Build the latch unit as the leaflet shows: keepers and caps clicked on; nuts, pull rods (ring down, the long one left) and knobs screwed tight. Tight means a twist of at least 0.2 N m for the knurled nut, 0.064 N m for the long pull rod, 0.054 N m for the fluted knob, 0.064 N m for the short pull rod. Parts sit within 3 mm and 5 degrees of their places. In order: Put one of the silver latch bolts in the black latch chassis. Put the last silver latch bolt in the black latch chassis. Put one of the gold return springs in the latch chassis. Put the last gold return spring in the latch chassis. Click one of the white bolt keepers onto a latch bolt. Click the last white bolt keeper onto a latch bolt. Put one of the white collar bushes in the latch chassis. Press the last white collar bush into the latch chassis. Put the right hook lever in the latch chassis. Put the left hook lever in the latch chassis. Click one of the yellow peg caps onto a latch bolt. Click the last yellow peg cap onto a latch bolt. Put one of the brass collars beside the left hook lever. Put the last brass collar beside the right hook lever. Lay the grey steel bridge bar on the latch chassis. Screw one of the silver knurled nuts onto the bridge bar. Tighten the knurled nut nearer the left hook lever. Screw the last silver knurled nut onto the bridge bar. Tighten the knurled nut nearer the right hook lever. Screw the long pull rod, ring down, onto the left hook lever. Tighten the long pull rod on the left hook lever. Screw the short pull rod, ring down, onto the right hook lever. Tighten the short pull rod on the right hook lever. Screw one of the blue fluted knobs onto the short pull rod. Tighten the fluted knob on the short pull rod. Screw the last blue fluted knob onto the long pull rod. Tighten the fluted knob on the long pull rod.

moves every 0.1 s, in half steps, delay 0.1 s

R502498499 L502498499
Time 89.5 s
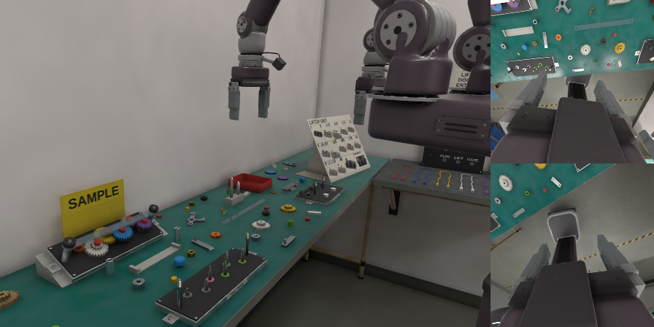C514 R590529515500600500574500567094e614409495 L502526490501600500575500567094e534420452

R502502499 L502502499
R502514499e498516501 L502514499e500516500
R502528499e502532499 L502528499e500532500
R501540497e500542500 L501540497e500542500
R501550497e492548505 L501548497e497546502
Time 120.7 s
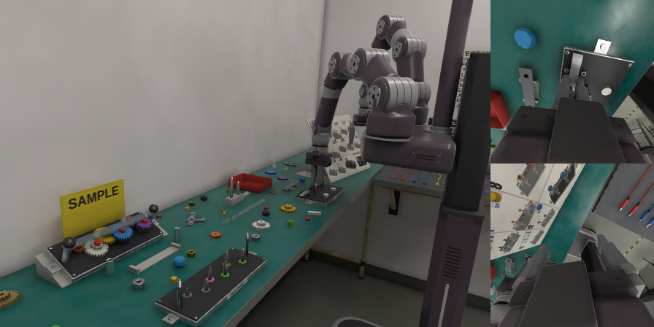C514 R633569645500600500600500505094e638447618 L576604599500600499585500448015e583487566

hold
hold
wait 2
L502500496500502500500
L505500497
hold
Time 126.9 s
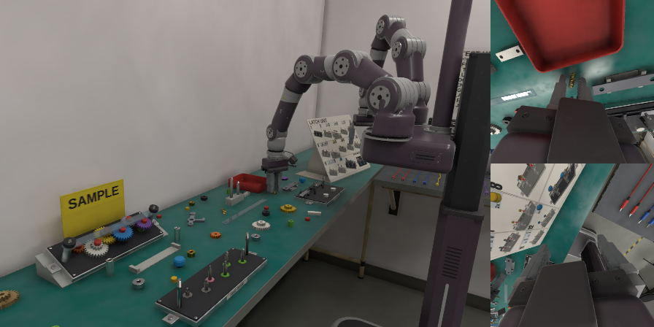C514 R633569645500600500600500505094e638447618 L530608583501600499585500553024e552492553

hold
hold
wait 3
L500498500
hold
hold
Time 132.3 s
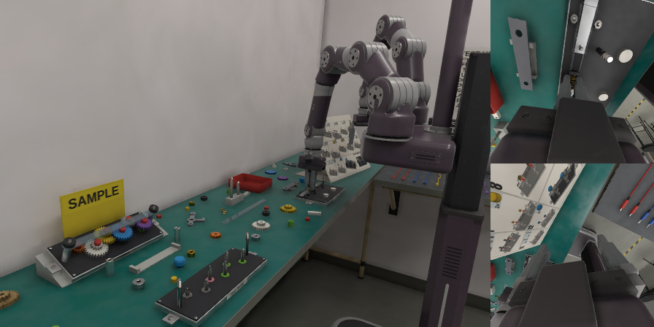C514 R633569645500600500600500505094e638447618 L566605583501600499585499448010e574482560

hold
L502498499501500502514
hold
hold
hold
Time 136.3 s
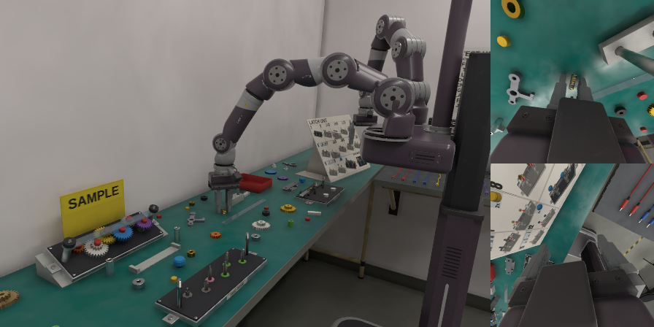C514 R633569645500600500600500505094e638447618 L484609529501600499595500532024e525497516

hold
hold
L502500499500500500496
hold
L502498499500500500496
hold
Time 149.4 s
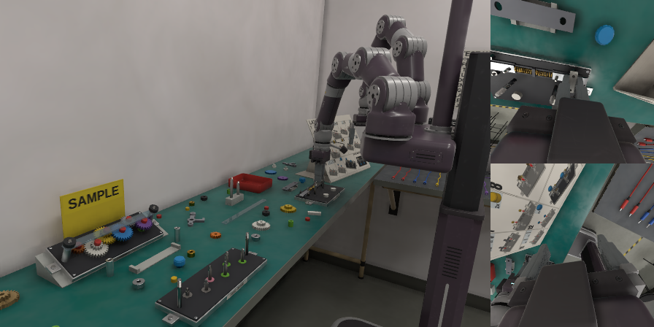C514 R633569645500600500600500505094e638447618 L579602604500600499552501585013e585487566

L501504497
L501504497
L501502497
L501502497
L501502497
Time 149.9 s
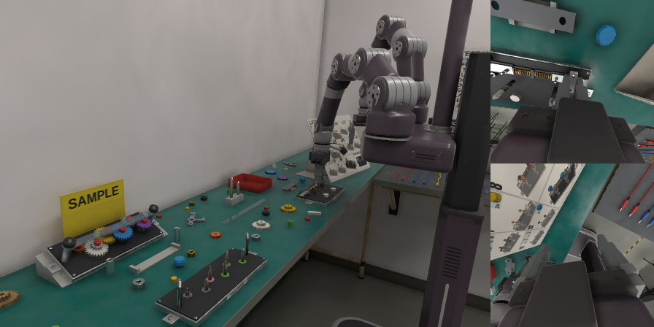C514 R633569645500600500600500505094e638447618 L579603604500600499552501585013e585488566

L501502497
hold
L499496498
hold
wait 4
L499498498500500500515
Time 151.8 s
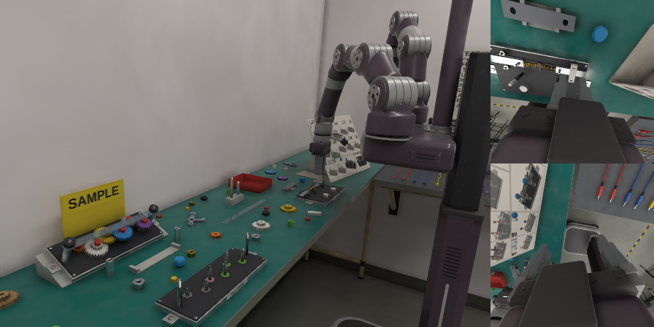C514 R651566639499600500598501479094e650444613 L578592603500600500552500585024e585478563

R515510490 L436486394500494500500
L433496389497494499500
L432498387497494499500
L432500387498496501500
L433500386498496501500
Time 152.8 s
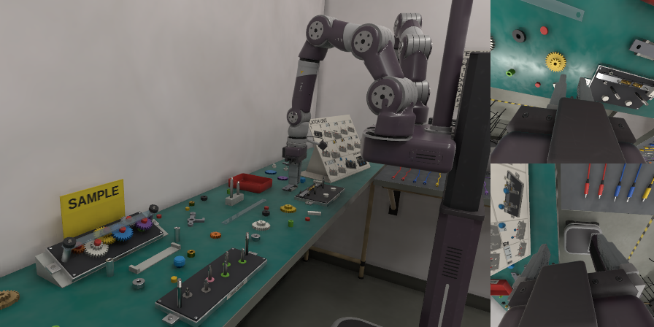C514 R656569637500600500596500471094e653446614 L544588546501600500545499589024e556464534

L465500435
L478502459
L490500480498498501500
hold
L499500498498500501500
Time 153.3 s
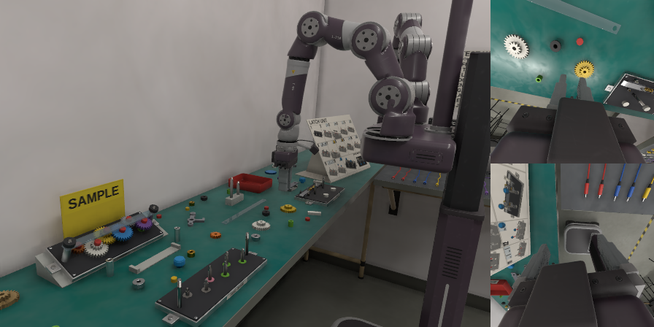C514 R656569637500600500596500471094e653446614 L535588532501600500543499590024e548464523

L501500497
hold
hold
B500498503
B498488514
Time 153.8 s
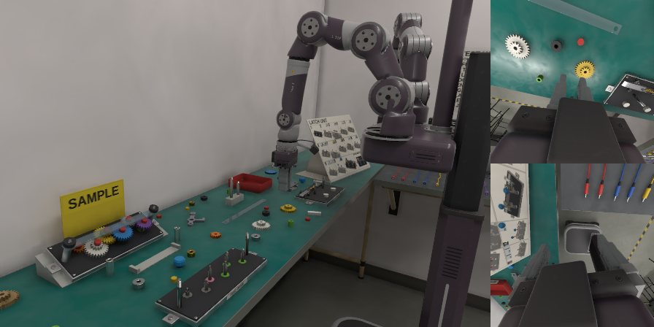C514 R656569637500600500596500471094e653446614 L535588532501600499543500590024e548464523

B496474530
B495461546
B494451557
B493447562
B494447563
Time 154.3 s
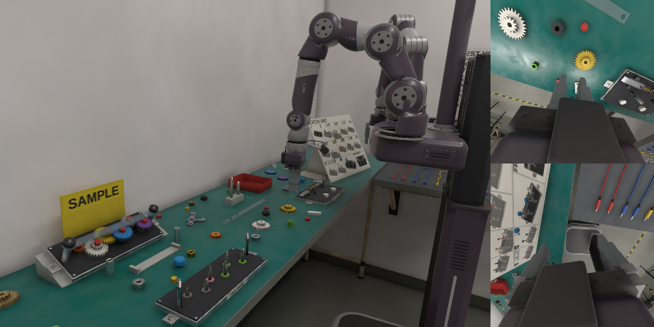C514 R652569651500600500599500483094e651446629 L544588531501600500531500595024e559464525

B495453557
B495463544
B497477527
hold
hold
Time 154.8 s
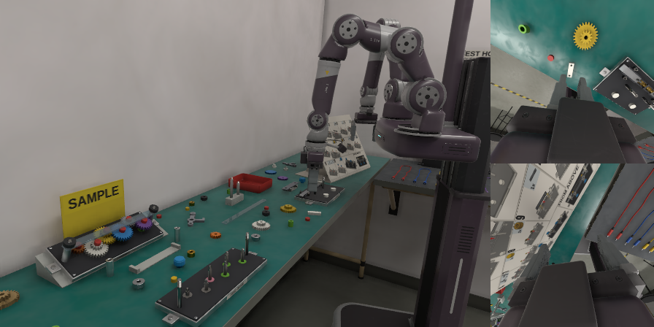C514 R642569671500600500600500501094e645445647 L558588533501600499513501599024e574464529

hold
hold
hold
hold
hold
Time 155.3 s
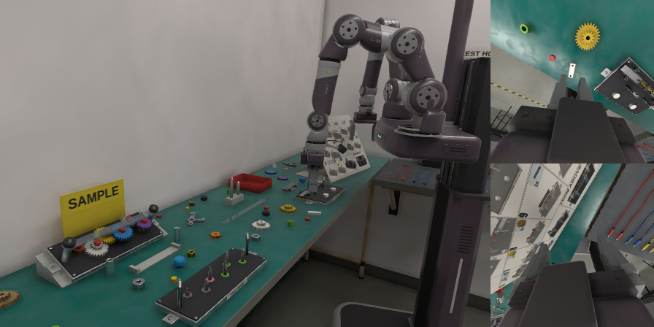C514 R641569670500600500600500502094e645446648 L558588533501600500513500599024e574464529

hold
L501522494
L501544494
L502546496
L502536496
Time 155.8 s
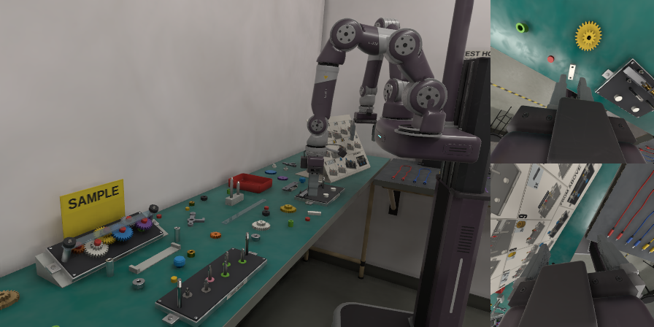C514 R641569670500600500600500502094e645446648 L558593532501600500513500599024e571468529

L502520496
hold
hold
hold
Re501500502 L512518500501498502500e506518501
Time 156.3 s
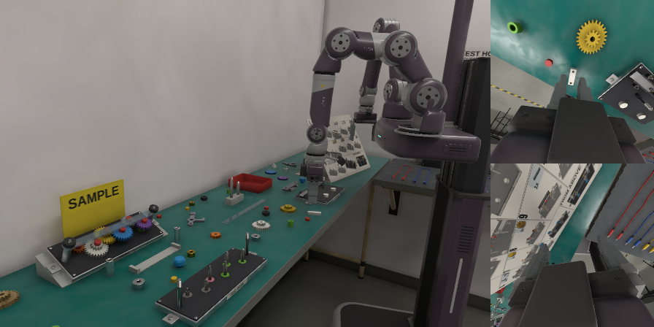C514 R641569671500600500600500502094e645446648 L558598532501600500513500599024e569472529

Re502500503 L522538500e514538500
L519540500
L509532499
L503526498
L501520497
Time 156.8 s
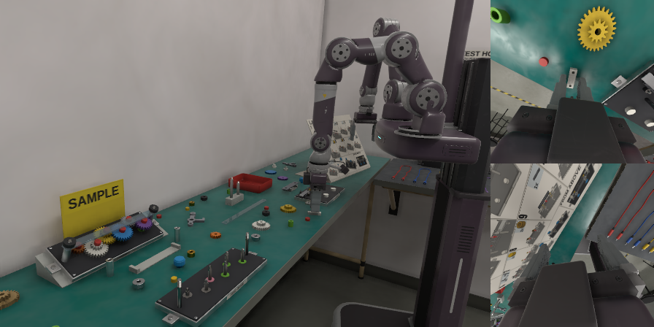C514 R641569671500600500600500502094e645445648 L561606532500600500512500599024e569480530

L501510497
hold
hold
L502498499500500500494
hold
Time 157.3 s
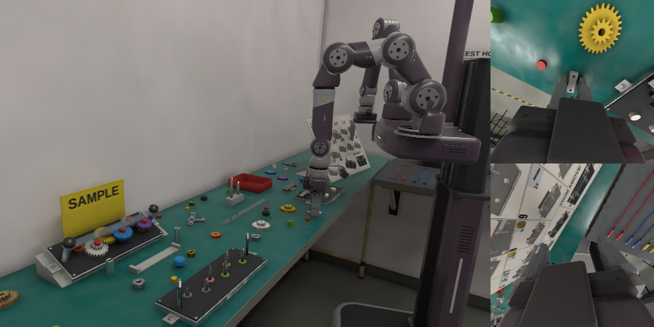C514 R641569671500600500600500502094e645446648 L561609532500600500512500599024e568483530

L502498499500500500494
hold
L501500497500500500495
hold
L500496500500500500495
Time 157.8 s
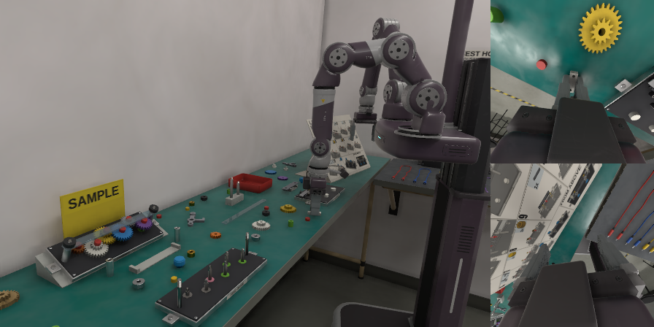C514 R641569671500600500600500502094e645446648 L561609532501600500512500599013e568483530

Re501500502 L502484499e532490494
L501470497499502503500e538476489
L502452496e535458492
L502440506500502500500
L498440549499516498500
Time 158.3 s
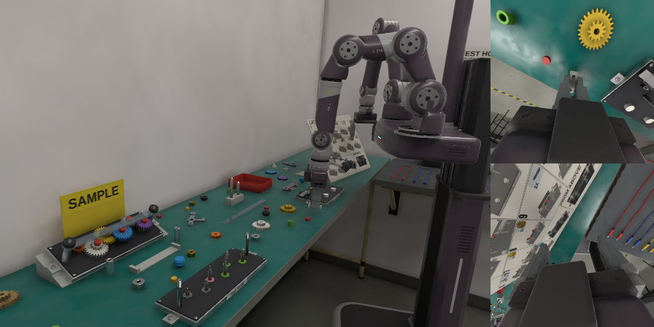C514 R641569670500600500600500502094e645445649 L561601532499600500513500599013e575478529

L496446593499530498500
L495458620501538497500
L494474630502540499500
L494492628502538499500
L497506614503534498500
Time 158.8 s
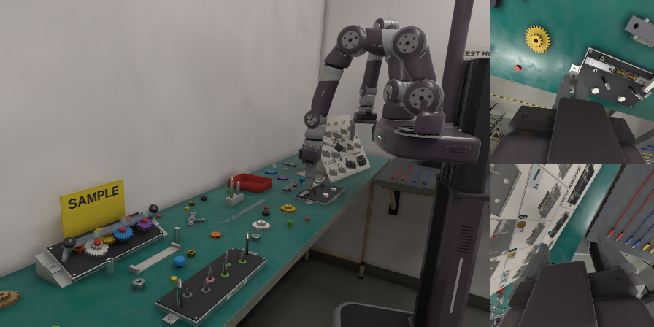C514 R641569671500600500600500502094e645445649 L560590559499600498541502591013e583469543

L500526569504522500500
L499540524
L501536502
L501524497
hold
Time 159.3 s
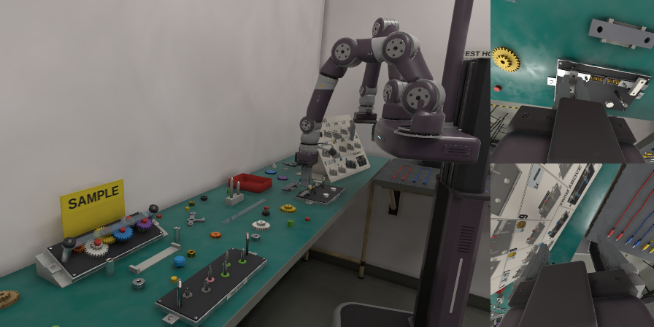C514 R641569671500600500600500502094e645445649 L559598571500600500552500585013e582477553

L502502499
hold
hold
hold
L501504497
L501508497
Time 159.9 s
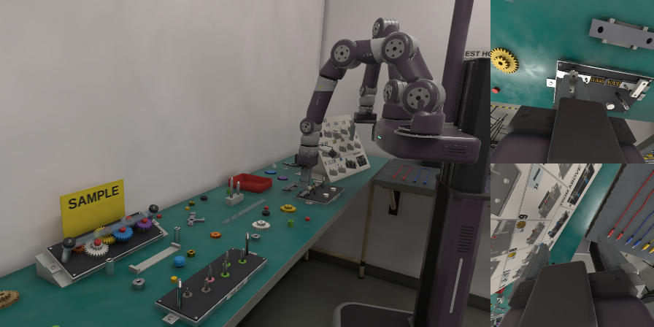C514 R641569671500600500600500502094e645445649 L559599571500600500552500585013e582478554

L501510497
L502510499
L502508499
L501504497
L501502497
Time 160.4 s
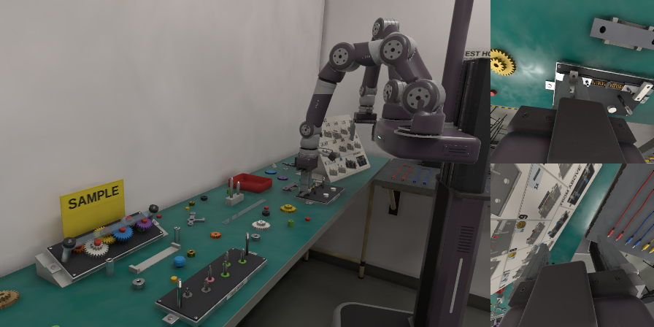C514 R641569671500600500600500502094e645445649 L559602571500600500553500585013e581480554

L502502499
L502504499
L501504497
L501504497
hold
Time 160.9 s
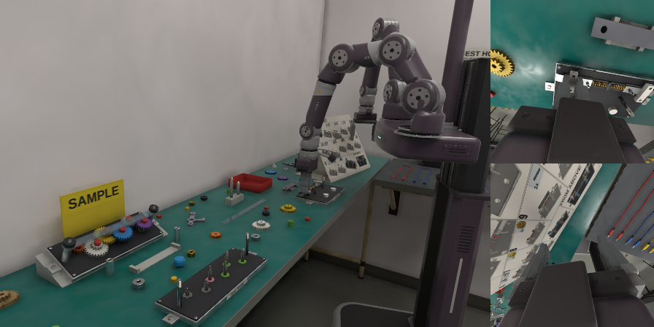C514 R641569671500600500600500502094e645445649 L559603571500600500553500585013e580482555

L502502499
hold
L501500497500500500500
L501500497
R502498499500500500460 L501500497500500500515
R501498497500500500460 L501500497500500500507
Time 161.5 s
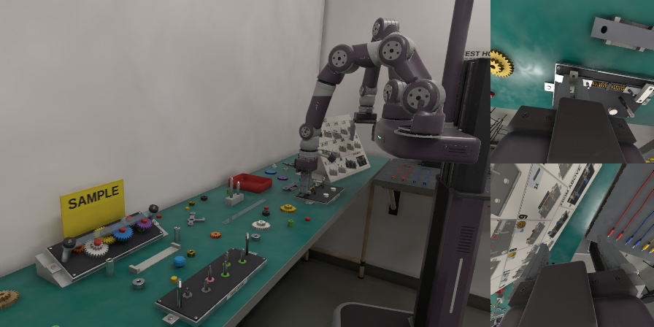C514 R641569671500600500600500502094e645445649 L559603572500600500553500585013e580482555

R501498497500500500460
R501498497500500500472
hold
hold
hold
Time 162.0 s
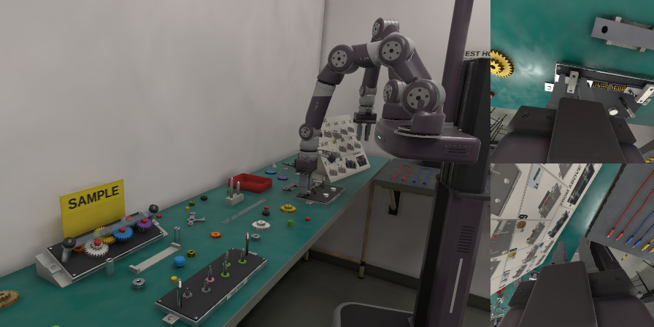C514 R641569671500600500600500502026e645445649 L559604571500600500553500585020e580482555

R486498485 L502490499
R462498463500502500500 L502474499
R440496444500504500500 L501456497
R426496434501506502500 L501438497
R421496430501506502500 L503434472500490500500
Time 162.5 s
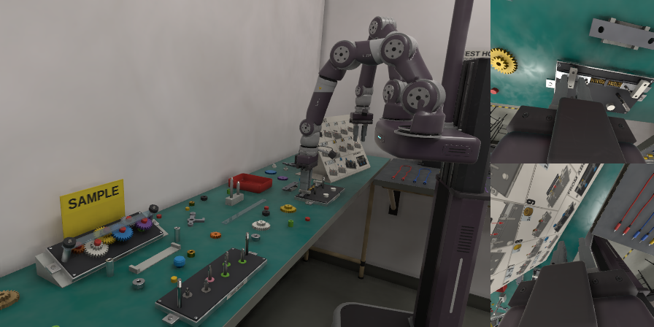C514 R633569664501600500600499500026e639444645 L559598572500600500552500585020e582478554

R421496425498506501500 L508438431499472498500
R419496426498506501500 L512448401499462498500
R419496426499504503500 L513460387500458500500
R417496427499504503500 L513466384500458500500
R417496427499506503500 L514468381499460498500
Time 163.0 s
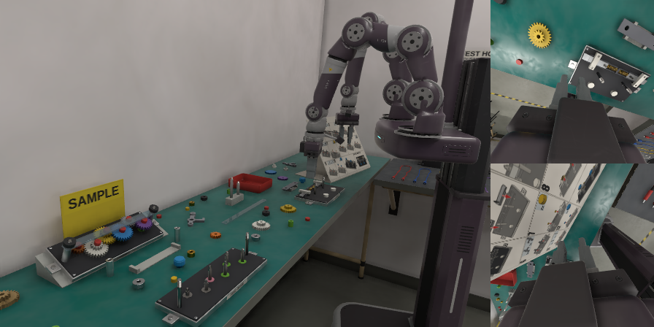C514 R611568645501600501600499495026e624443633 L561583553500600501530499595020e586463539

R417496427499506503500 L514470381497460499500
R419498426497506502500 L514470381497458499500
R417500430497506502500 L515470383497458499500
R412500438498506501500 L515470383496458498500
R408508457498506501500 L514470389496460498500
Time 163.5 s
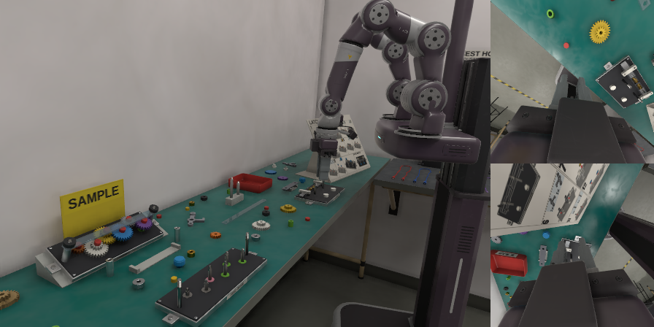C514 R588568627501600501599499490026e611445619 L564575522500600501492499600020e591454519

R401518483498504504500 L513472399497464499500
R403528513498504504500 L511480421497472499500
R412536540499506503500 L507486445496480498500
R418540558498506501500 L507490470496490498500
R423538564499506503500 L504496488497496499500
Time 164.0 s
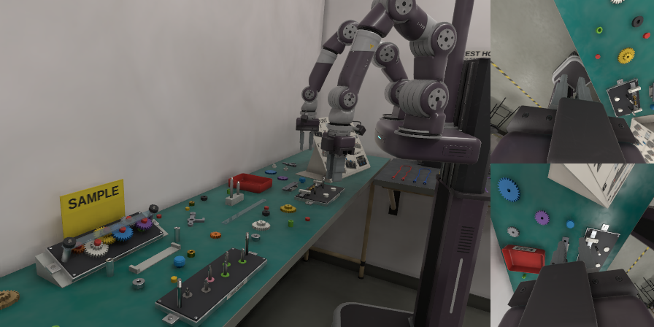C514 R563574625501600501599499485026e597456618 L566569499500600501464499593020e596449506

R425538568499506503500
R426540569499506503500
R435540576502506503500
R450536585502506503500
R477530593501506502500
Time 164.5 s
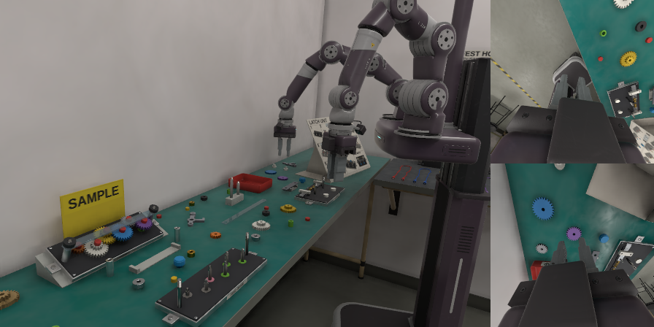C514 R543585643501600500598499480026e585474629 L566569497500600500462500593020e596449506

R509524599501504502500
R535516599501504502500
R552510595502506503500 L504498500
R557514587501506502500
R553526575501506502500
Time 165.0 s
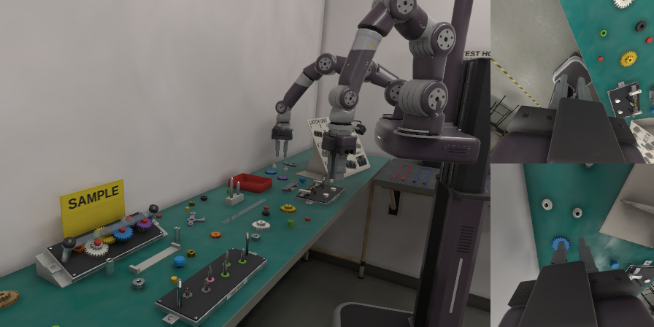C514 R546591668500600500597500475026e588483645 L567569497500600500462500593020e597449506

R538532552
R521532525502502499500
R507520507
R503508501
hold
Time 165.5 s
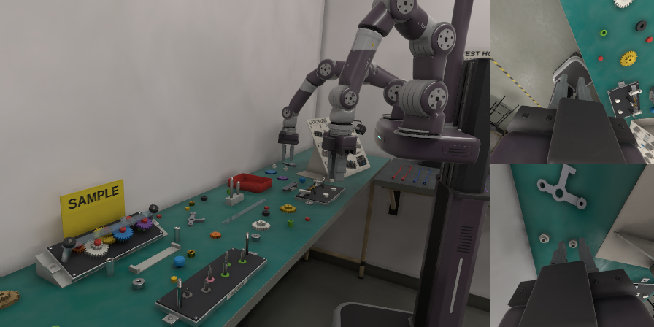C514 R554598680500600500596500472026e591489653 L567569498500600500462500593020e596449506

hold
hold
hold
R498504489
R493512478
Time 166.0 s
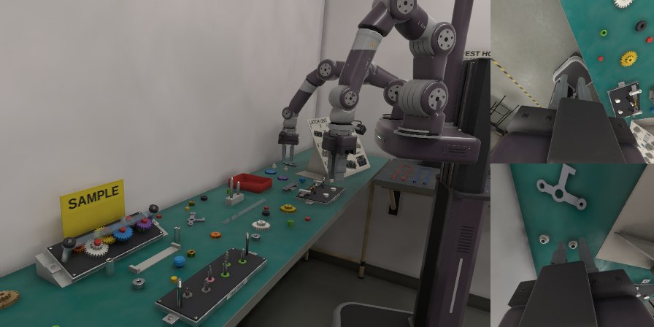C514 R554598680500600500596500472026e591489653 L567569498500600500462500593020e596449506

R493520474
R493526478
R497530488
R500528496
R502518499
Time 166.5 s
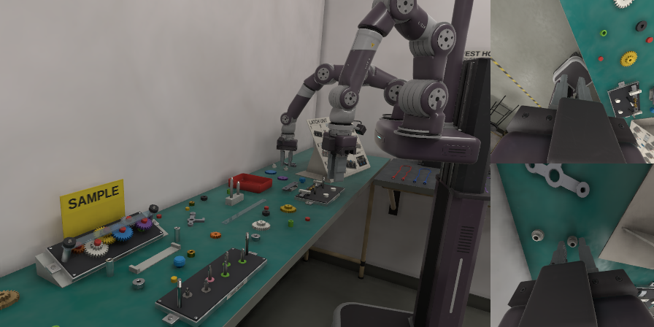C514 R552605675500600500596500472026e588493650 L567569497500600500462500593020e596449506

hold
hold
hold
R502498499501500502494
hold
R502498499500500500494
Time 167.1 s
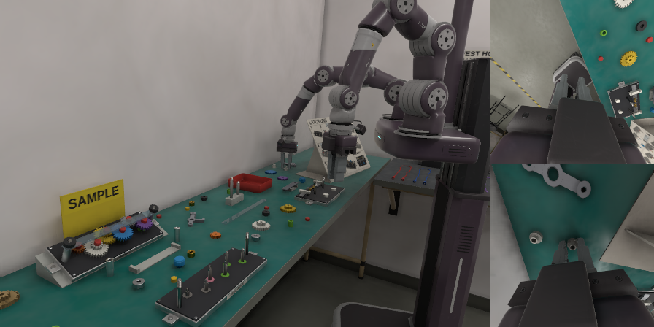C514 R552607675500600500596500472022e588495651 L567569497500600500462500593020e596449506

hold
R502498499500500500495
hold
hold
hold
R502476499500500500496
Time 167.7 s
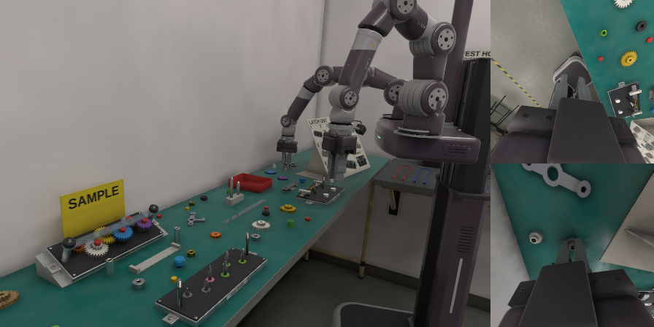C514 R552607675500600501596500472012e588495651 L567569497500600500462500593020e596449506

R502436499
R490420478500502500500
R473430436499506498500
R463450402499510498500
R467468386497510499500
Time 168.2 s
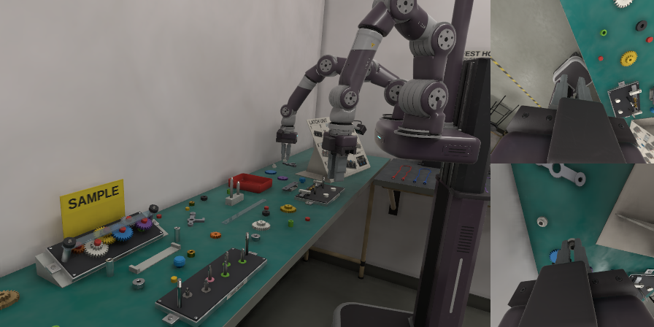C514 R550595671499600501596501471012e588483645 L567569498500600500462500593020e596449506

R488478379498510501500
R518482381498510501500
R548486383497510499500
R567488390499510498500
R575490394499510498500
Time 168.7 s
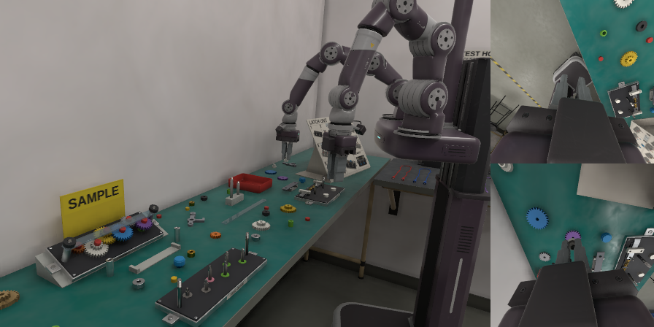C514 R549588638499600501592501461012e587472627 L567569497500600500462500593020e596449506

R577490398497510499500
R578490397497510499500
R580492398499510498500
R577496402499510498500
R570500409497508499500
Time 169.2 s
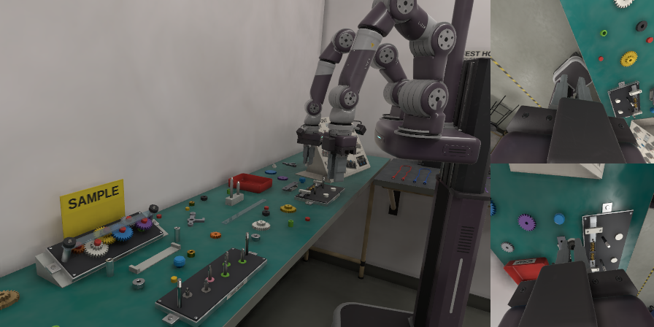C514 R569585610499600501588502453012e593462609 L567569497500600500462500593020e596449506

R554508429497506499500
R534516457499504498500
R519516481499504498500
R508508495
R504502500
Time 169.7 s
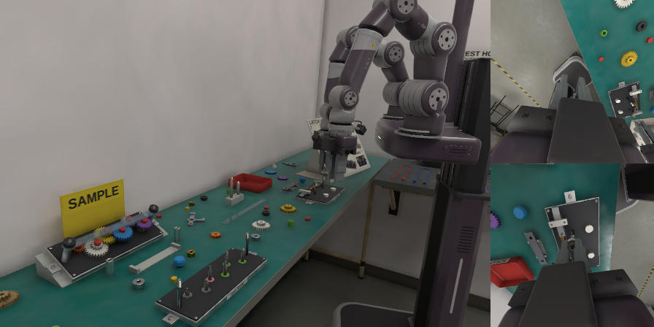C514 R580588594499600501585501448012e595462596 L567569497500600500462500593020e596449506

hold
hold
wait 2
R502500503
hold
hold
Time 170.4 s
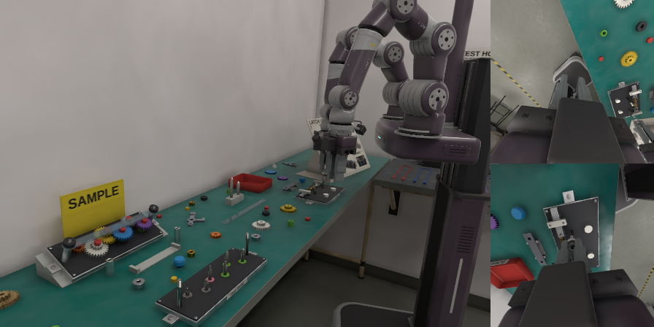C514 R581588594499600500585501448012e595463596 L567569497500600500462500593020e596449506

R501498502
hold
R501498502500500500490
R502504499
R500508500
R500508500
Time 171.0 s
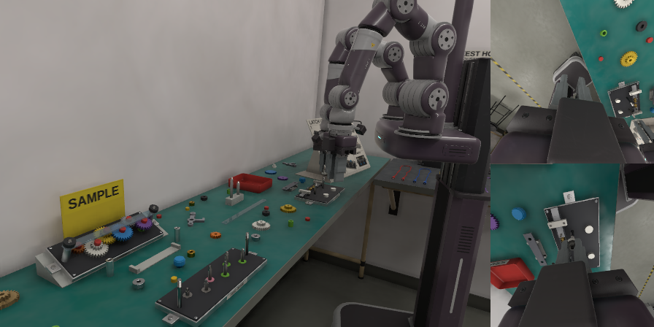C514 R580588594499600500585501448012e595463596 L567569497500600500462500593020e596449506

R503508501
R503508501
R503504501
R503502501
R503504501
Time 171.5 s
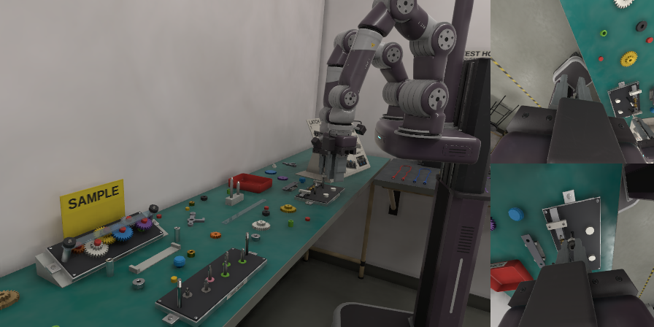C514 R580591594500600500585500448012e593465596 L567569497500600500462500593020e596449506

R501506502498500501500
R501508502
R503510501
R503510501
R503510501
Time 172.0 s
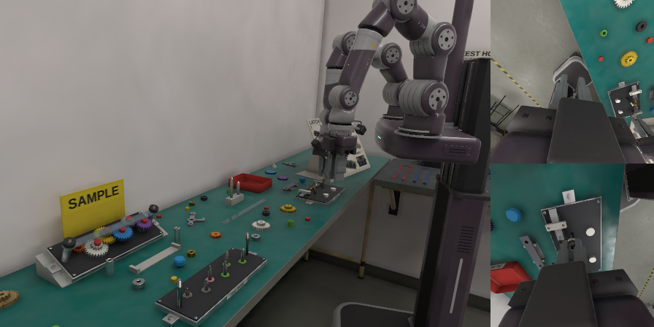C514 R580593594499600500585501448012e592467596 L567569497500600500462500593020e596449506

R501506502
R501504502
R503504501
R503504501
R501506502
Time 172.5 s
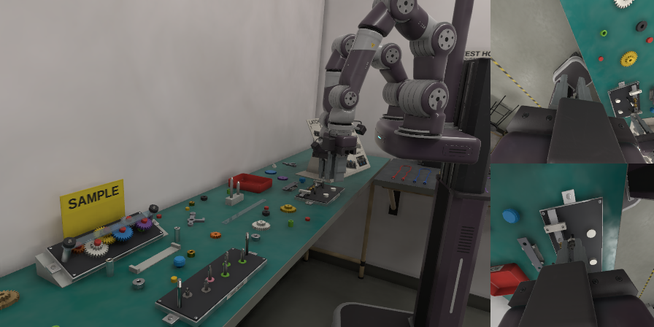C514 R580595594499600500585500448012e592469596 L567569497500600500462500593020e596449506

R501508502
R503508501
R503510501
R501510502
R501510502
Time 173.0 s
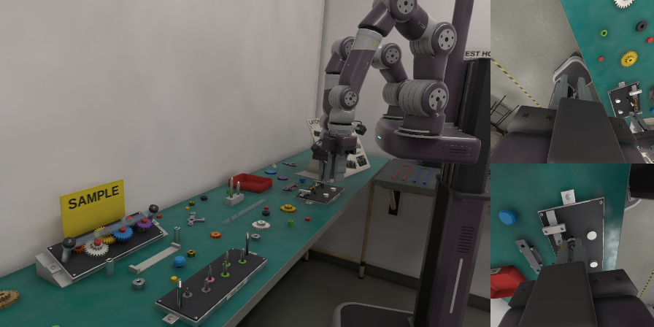C514 R580598594499600500585500448012e591472596 L567569497500600500462500593020e596449506

R503510501
R503510501
R501510502
R501510502
R503510501
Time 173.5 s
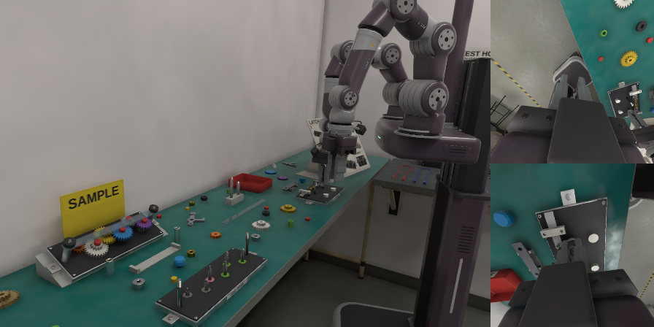C514 R580601594499600500585500448012e591475596 L567569497500600500462500593020e596449506

R503508501
R501506502
hold
R503500501
hold
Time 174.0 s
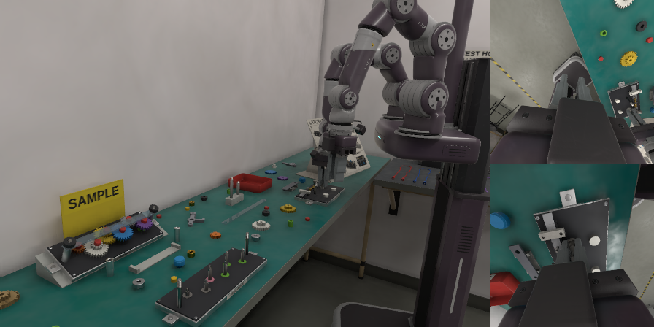C514 R580603594499600500585500448012e591477596 L567569497500600500462500593020e596449506

hold
R501498502500500500514
R501498502500500500513
hold
hold
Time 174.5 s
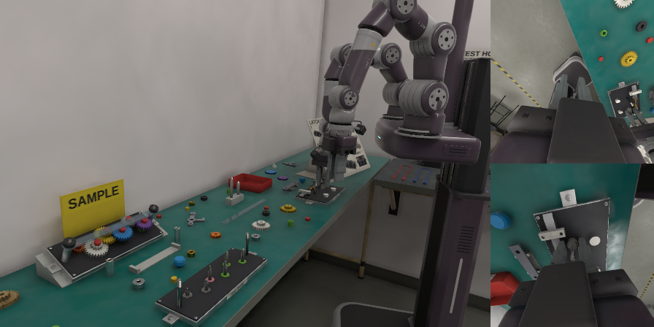C514 R580603594499600500585500448025e591477596 L567569497500600500462500593020e596449506

hold
R503488501
R503472501
R503454501
R501440502500498500500
R477444524501486502500
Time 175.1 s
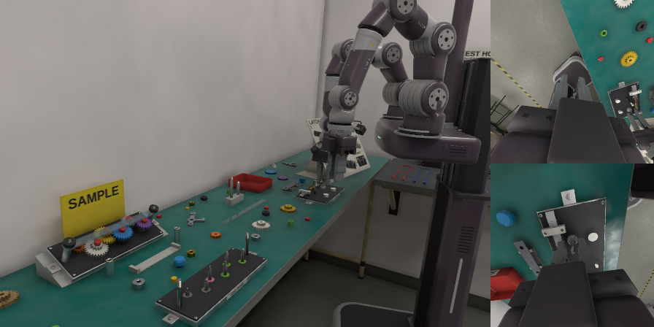C514 R580598594499600499585500448025e593472596 L567569497500600500462500593020e596449506

R446460556503468501500
R426480577503456501500
R417494585504452502500
R415500586504452502500
R415502586505452504500
